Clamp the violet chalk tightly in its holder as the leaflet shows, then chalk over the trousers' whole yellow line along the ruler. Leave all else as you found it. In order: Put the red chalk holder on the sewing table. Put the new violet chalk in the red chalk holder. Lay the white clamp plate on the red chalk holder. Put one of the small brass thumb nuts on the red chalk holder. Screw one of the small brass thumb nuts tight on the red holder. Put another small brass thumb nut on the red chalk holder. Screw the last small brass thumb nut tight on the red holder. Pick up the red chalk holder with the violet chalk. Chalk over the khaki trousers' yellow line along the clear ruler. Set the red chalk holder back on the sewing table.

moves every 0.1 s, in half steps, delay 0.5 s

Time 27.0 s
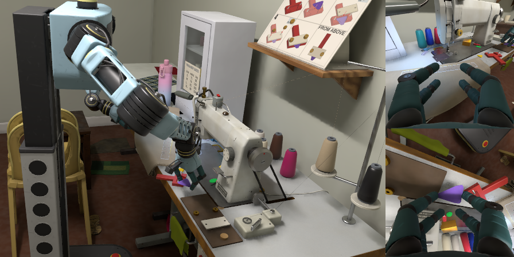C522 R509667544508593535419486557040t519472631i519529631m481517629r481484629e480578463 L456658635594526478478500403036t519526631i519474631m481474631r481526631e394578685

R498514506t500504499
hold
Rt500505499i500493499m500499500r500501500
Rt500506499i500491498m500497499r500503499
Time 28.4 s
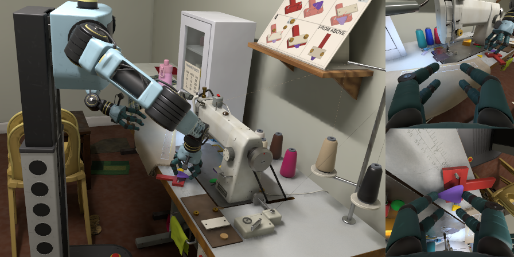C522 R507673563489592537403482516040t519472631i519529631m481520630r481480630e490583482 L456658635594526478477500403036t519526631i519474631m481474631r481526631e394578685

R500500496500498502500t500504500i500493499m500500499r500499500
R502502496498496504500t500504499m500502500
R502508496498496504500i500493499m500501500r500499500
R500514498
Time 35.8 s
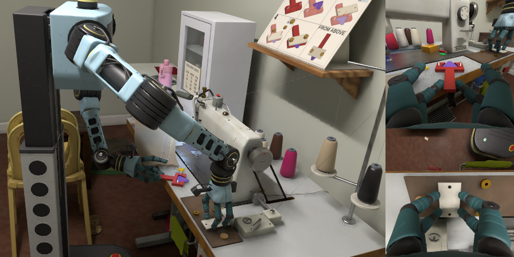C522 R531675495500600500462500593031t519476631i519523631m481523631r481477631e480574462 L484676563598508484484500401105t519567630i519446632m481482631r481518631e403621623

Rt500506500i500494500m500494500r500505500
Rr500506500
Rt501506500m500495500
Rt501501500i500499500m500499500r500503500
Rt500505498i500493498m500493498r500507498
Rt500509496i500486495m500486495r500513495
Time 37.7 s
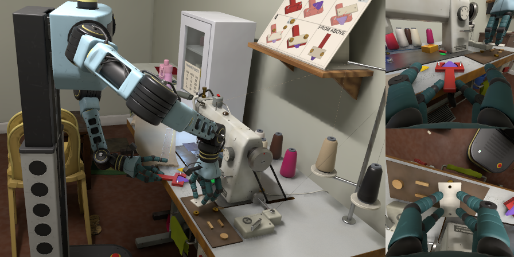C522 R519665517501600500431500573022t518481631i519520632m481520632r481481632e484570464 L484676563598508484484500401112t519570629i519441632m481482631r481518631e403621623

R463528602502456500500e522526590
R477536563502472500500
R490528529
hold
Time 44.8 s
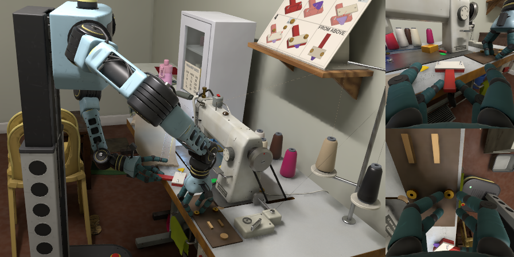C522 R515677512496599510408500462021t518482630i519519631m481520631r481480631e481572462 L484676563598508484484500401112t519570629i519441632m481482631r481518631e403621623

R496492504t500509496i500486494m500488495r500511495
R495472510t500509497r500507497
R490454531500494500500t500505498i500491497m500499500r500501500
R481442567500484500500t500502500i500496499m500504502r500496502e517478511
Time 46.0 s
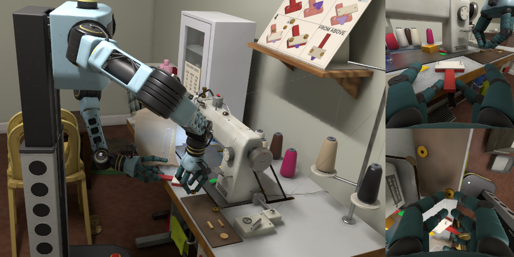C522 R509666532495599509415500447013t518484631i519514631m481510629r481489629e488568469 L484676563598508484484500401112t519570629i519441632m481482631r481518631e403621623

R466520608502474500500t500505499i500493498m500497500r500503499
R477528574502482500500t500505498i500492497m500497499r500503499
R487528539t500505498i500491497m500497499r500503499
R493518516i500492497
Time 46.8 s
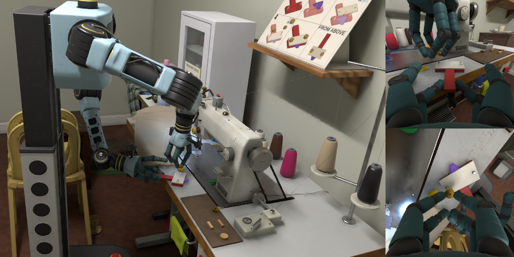C522 R498668571491599506437499422012t518485631i519514631m481508629r481491629e497576500 L484676563598508484484500401112t519570629i519441632m481482631r481518631e404621623

hold
hold
R500498498
hold
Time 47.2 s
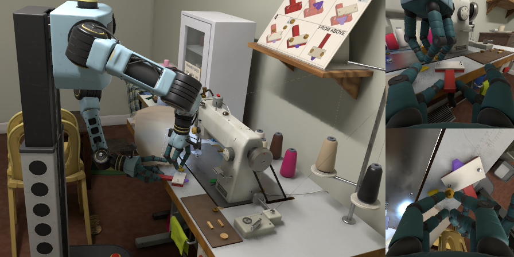C522 R498670572492599506438500421013t518485630i519514631m481509629r481490629e497578502 L484676563598508484484500401112t519570629i519441632m481482631r481518631e404621623

Ri500495498
R498500498
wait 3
R502500500
R506504498
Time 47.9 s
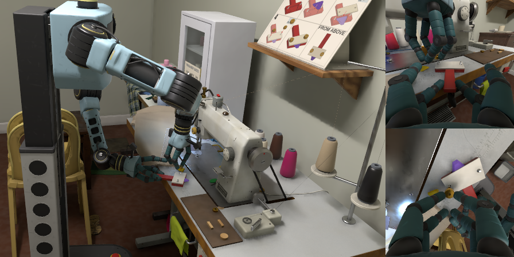C522 R498670572492599506438500421013t518485630i519515631m481509629r481490630e497578502 L484676563598508484484500401112t519570629i519441632m481482631r481518631e404621623

R506510498
R502516498
R498520500
R498520500
hold
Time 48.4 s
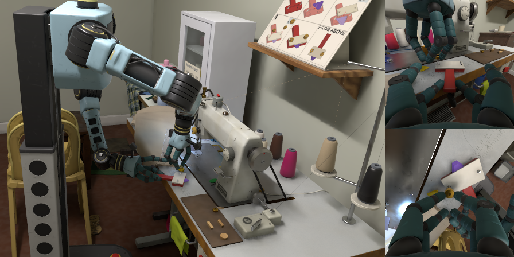C522 R498670571492599506438500421013t518485630i519515631m481509629r481490630e497578502 L484676563598508484484500401112t519570629i519441632m481482631r481518631e404621623

hold
hold
hold
hold
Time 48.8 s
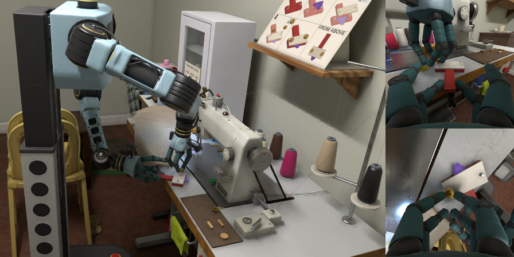C522 R499674571492599506438500421013t518485630i519515631m481509629r481490630e496580503 L484676563598508484484500401112t519570629i519441632m481482631r481518631e404621623

R504500506500546500500
R509500511500594498500
R515500511498628498500e492516493
R519500509498638498500e492516495
R522500504498640500500e492518495
R522500500498640500500e490522495
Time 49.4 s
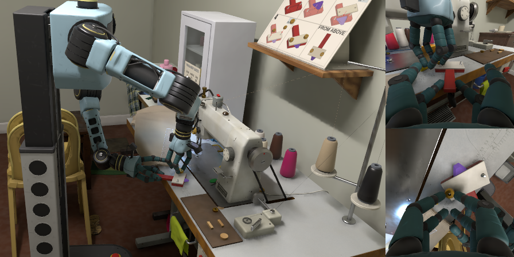C522 R499674571492599506437500422013t518485630i519515631m481509629r481490630e496580503 L484676563598508484484500401112t519570629i519441632m481482631r481518631e404621623

R520500495498642502500e488524495
R519500491498642502500i500493498e486524495
R517500487498642502500e484526495
R513500483498642502500r500501500e484524493
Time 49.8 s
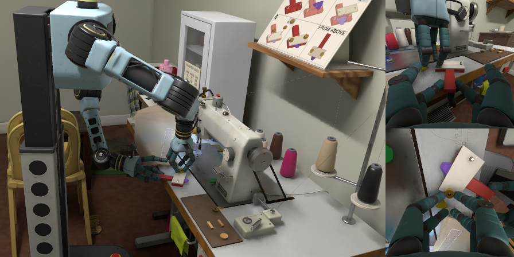C522 R502674573499600509401500484013t518485630i519514631m481509629r481490630e495583502 L484676563598508484484500401112t519570629i519441632m481482631r481518631e404621623

R508500478498642502500i500494498
R506500476498642502500
R500500476500640502500
R496500478500640500500
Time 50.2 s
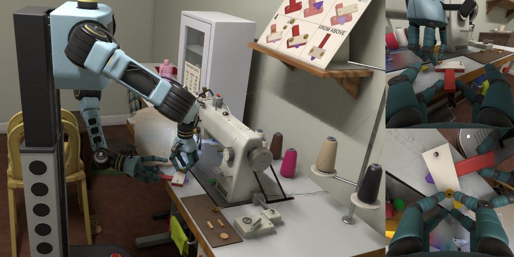C522 R506674572504600506423499563013t518485631i519514631m481509629r481490630e493587501 L484676563598508484484500401112t519570629i519441632m481482631r481518631e403621623

R489500479500640500500i500495498r500499500e479526486
R485500481500642500500r500498500e479524486
R481500483500642500500m500501500e477526488
R479500486500642500500e473530490
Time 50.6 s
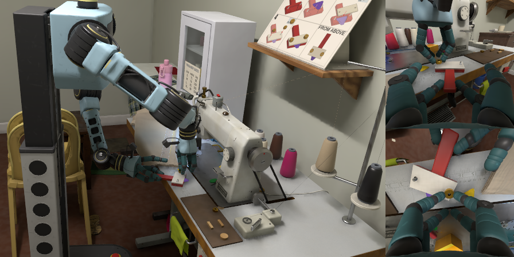C522 R508675568505600500497500600013t518485631i519514631m481509629r481491630e489592499 L484676563598508484484500401112t519570629i519441632m481482631r481518631e403621623

R476500492500642500500i500494498m500499500r500501500e470532494
R476498496500642500500t500504499i500492497m500498499r500503499e468534496
R476498502500640500500t500505499i500491497m500497499e468534500
R475500506498640500500i500492497e466534504
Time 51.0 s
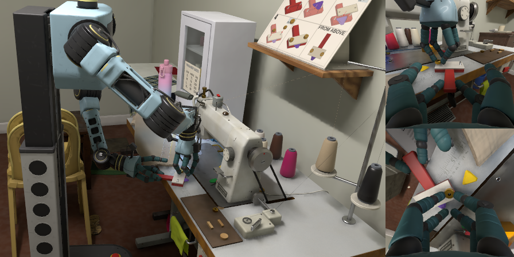C522 R507675565504600497564500576013t518485631i519514631m481509629r481490630e487595497 L484676563598508484484500401112t519570629i519441632m481482631r481518631e403621623

R477500512498642500500i500493498m500499500e463534509
R481500515500642500500t500504499i500495499m500501501r500499501e461534511
R485500519500642500500t501503499i500496499m500503501r500497501e461532513
R488500521500640500500t501502499i500497499m500503501
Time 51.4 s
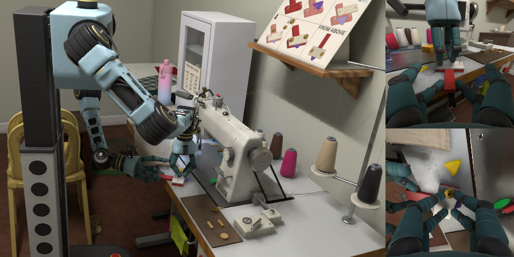C522 R503675563499600495600500491013t518485631i519514631m481508629r481490629e480602495 L484676563598508484484500401112t519570629i519441632m481482631r481518631e403621623

R492500524500640500500m500504501r500497501
R496500522500634500500t500502500i500497499r500497501e429548541
R499500514498594500500e435540537
R498500506498550500500t500503499i500495498m500499500r500501500
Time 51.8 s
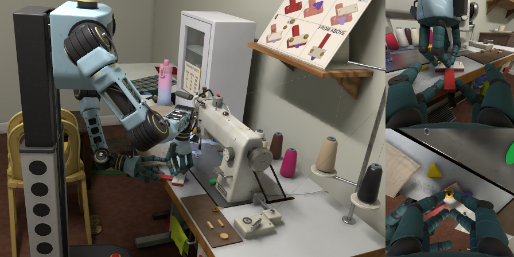C522 R500675565496600497568500426013t518485631i519514631m481507629r481491629e475607496 L484676563598508484484500401112t519570629i519441632m481482631r481518631e404621623

Rm500499500r500501500
Rt500502499i500496499m500500501r500499500
Ri500497499
R498500500m500501500
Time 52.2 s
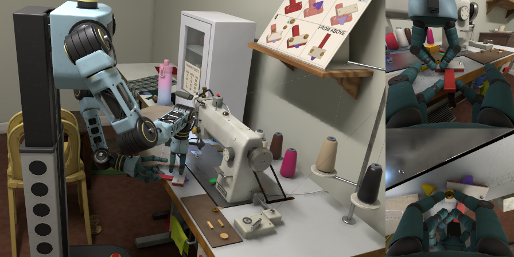C522 R498674569494600502482501402014t519484631i519515631m481511630r481488630e464615502 L484676563598508484484500401112t519570629i519441632m481482631r481518631e403621623

hold
hold
R496502500i500495499m500499500r500501500
Rt500503499i500494498m500498499r500503499
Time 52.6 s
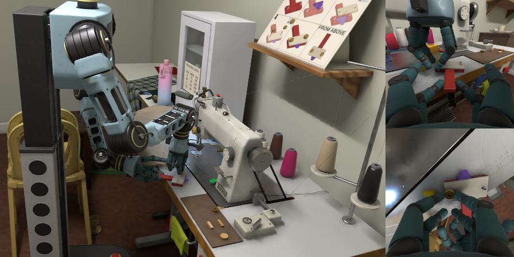C522 R498675569495600502469500405014t519484631i519515631m481511630r481488630e462616503 L484676563598508484484500401112t519570629i519441632m481482631r481518631e403621623

Rt500504499
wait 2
Rt500502499i500497499
Rt500499500i500500501r500499500
Rt500498500i500502500m500503500r500497500
Rt500496500i500504500m500505500r500495500
Rt500497500
R498500502t500499500
Ri500503500
hold
R500494496500476500500e496502500
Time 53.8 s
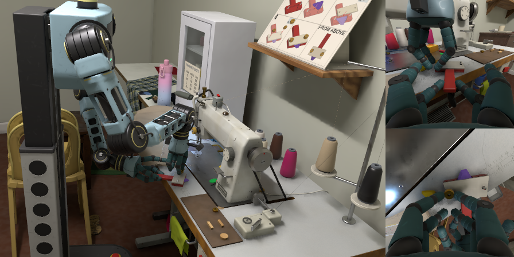C522 R498675569495600502470500405016t519483631i519515631m481511629r481488630e462616503 L484676563598508484484500401112t519570629i519441632m481482631r481518631e403621623

R501484488500430500500i500502501
R501480482500390500500m500502501r500499501
R503484480500368498500m500503501r500498501
R505492480500360500500m500504501r500497501
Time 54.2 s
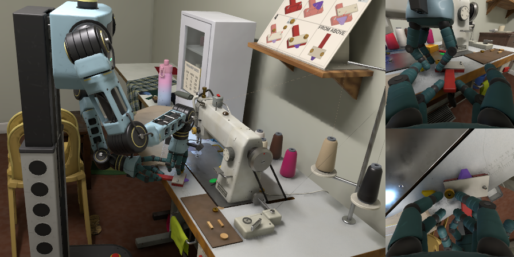C522 R498675570495600502470500405020t519481631i519517631m481515629r481484630e461616503 L484676563598508484484500401112t519570629i519441632m481482631r481518631e403621623

R509498481500360500500i500499500m500503501
R513500483500360500500
R515500487500360500500e545464481
R517498491500358500500e547462487
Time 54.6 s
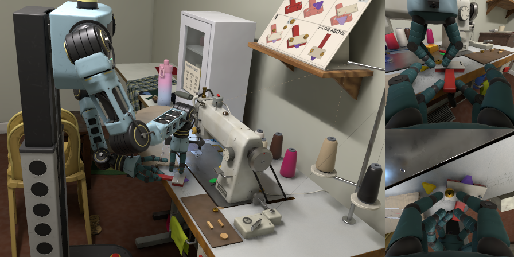C522 R498672567495600499522500403022t519481631i519520631m481516630r481483630e465614501 L484676563598508484484500401112t519570629i519441632m481482631r481518631e403621623

R518498495500358502500e545462491
R520498501500358502500e540464495
R520500505500360500500
R517498509500360500500
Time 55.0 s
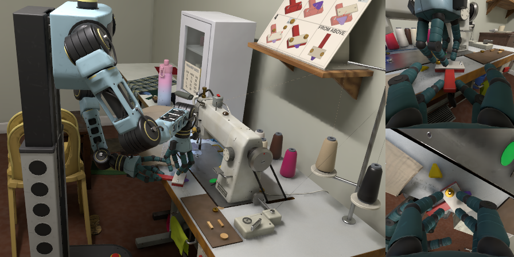C522 R500672564498600496582500443021t519481631i519519631m481518631r481482631e471610498 L484676563598508484484500401112t519570629i519441632m481482631r481518631e403621623

R515498513500360500500
R513498515500360500500
R509498519500358500500
R505498520500358500500e529466510
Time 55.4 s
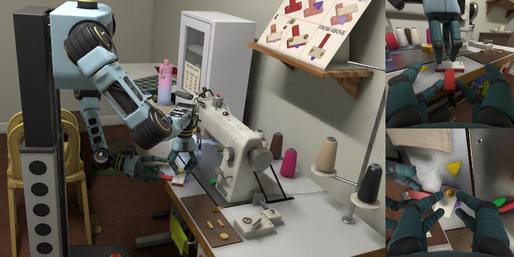C522 R504672564502600495594500535021t519481631i519519631m481519631r481481631e480603496 L484676563598508484484500401112t519570629i519441632m481482631r481518631e403621623

R500498522500358500500
R496498522500360500500
R491500519500360500500
R487500517500360500500
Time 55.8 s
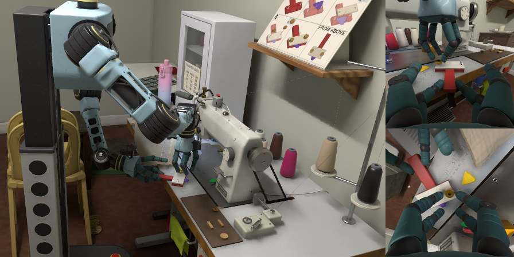C522 R507672566505600498537500593021t519481631i519519631m481519631r481481631e485598497 L484676563598508484484500401112t519570629i519441632m481482631r481518631e403621623

R483500515500358500500
R481498513500358500500e519472511
R477498508500358500500e519470509
R478498502500360500500e518472507
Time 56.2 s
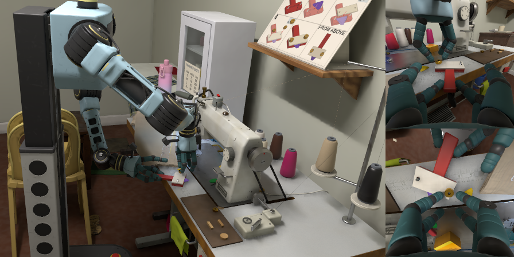C522 R507672570505600502455500589021t519481631i519519631m481519631r481481631e489592499 L484676563598508484484500401112t519570629i519441632m481482631r481518631e403621623

R476498498500360500500e516474507
R478500494500360500500e514476507
R479504490500358500500e511478509
R485506489500384500500
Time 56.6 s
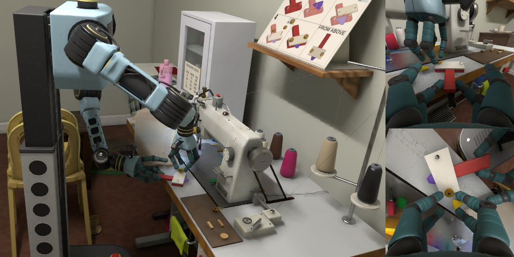C522 R504672573501600505403500525021t519481631i519519631m481519631r481481631e492588500 L484676563598508484484500401112t519570629i519441632m481482631r481518631e403621623

R488504493500428500500
hold
hold
hold
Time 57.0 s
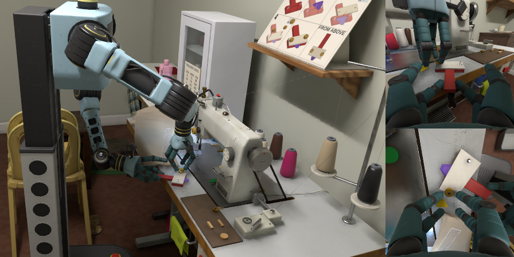C522 R500672572497600504417500444021t519481631i519519631m481519631r481481631e495584502 L484676563598508484484500401112t519570629i519441632m481482631r481518631e403621623

hold
R500500500500504500500t500505500i500494499m500496500r500504500
R502500500500506500500
R502500500500506500500t500505500i500494500m500496500
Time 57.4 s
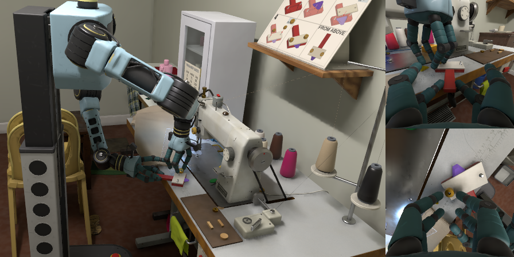C522 R499673571496600503439500421021t519481631i519519631m481519631r481481631e495582502 L484676563598508484484500401112t519570629i519441632m481482631r481518631e403621623

R502498500500506500500t500505500i500495500m500496500r500504500
R500498500500506500500t500501500i500501500m500496500r500504500
R500500500500508500500t500499500m500496501
R500500500500508500500m500496500r500504500
R500500502500514500500m500495500r500504501
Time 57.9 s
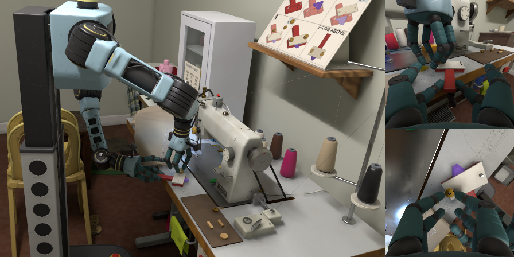C522 R499673571496600503437500422013t519485631i519515631m481516631r481484631e495583502 L484676563598508484484500401112t519570629i519441632m481482631r481518631e403621623

R506502504500552500500m500494500
R511502509500596500500m500495500r500504500
R515504509500628500500t500501500m500498500
R518504507500640500500t500507498i500491497m500493496r500508496
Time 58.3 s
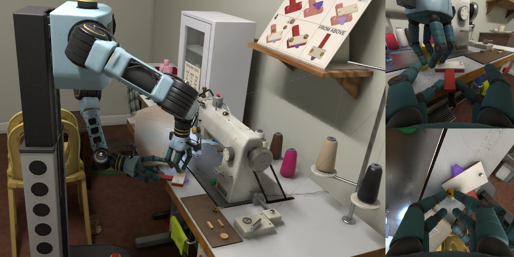C522 R500673571496600503435500424012t519486631i519515631m481512631r481488631e495583502 L484676563598508484484500401112t519570629i519441632m481482631r481518631e403621623

R518502501500644500500e486522495
R518500497500644500500t500507498i500489497m500492496r500509496e488520493
R519500491500644500500t500507497i500489496m500491496r500509496e486522493
R517502489500644500500i500491497m500493497r500508497e483526491
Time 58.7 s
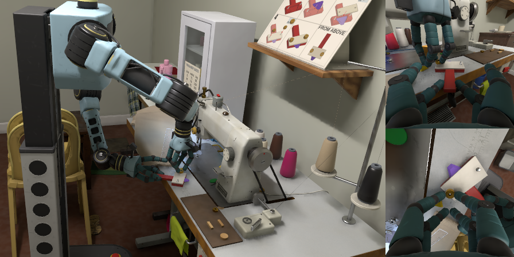C522 R501673572497600505412500453014t519485631i519516631m481506631r481492631e494586501 L484676563598508484484500401112t519570629i519441632m481482631r481518631e403621623

R513502485500644500500i500492497r500507497e481526491
R509502483500644500500t500505498e481526489
R505502480500644500500
R501502480500644498500
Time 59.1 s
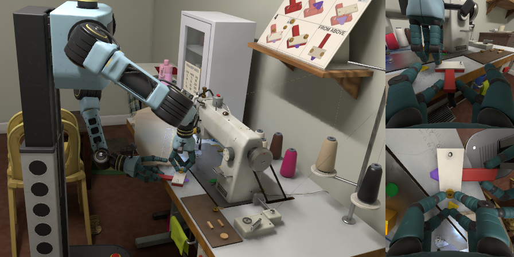C522 R504674572501600505403500526011t518486631i519514631m481505630r481493630e492588501 L484676563598508484484500401112t519570629i519441632m481482631r481518631e404621623

R495502480500644498500
R491502479500644500500
R487502481500646500500
R485502483498646500500e470530496
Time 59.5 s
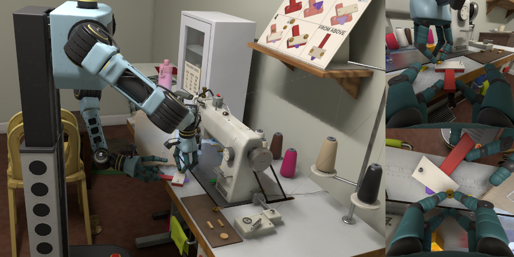C522 R508674569504600502467500594011t518487631i519514631m481505630r481493630e488594498 L484676563598508484484500401112t519570629i519441632m481482631r481518631e403621623

R481502487498644500500e470528498
R478502492498644500500e468530500
R478502496500644500500e464534503
R476502500500644498500e460534505
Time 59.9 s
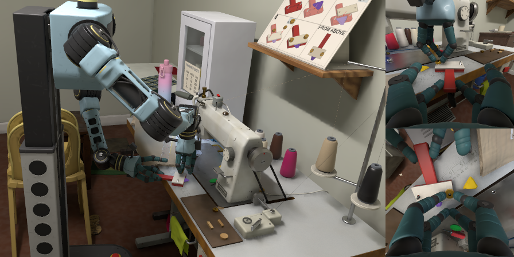C522 R507674566504600498540500591011t518486631i519514631m481505630r481493630e484598497 L484676563598508484484500401112t519570629i519441632m481482631r481518631e403621623

R478502504498644500500e457534511
R479502511498644500500e457534515
R481502515498644500500e455534519
R485502517498646500500e454534523
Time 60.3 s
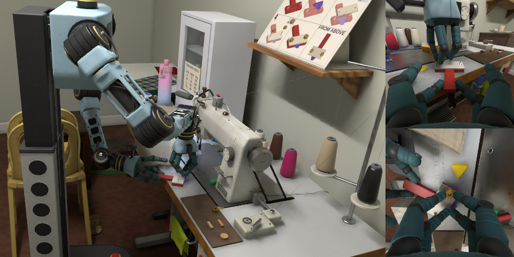C522 R504674564500600495598501518011t518486631i519514631m481505630r481493630e477605496 L484676563598508484484500401112t519570629i519441632m481482631r481518631e404621623

R489502519500646500500e452532527
R493502520500636500500e454528529
R495502514500596500500
R497502508498550500500
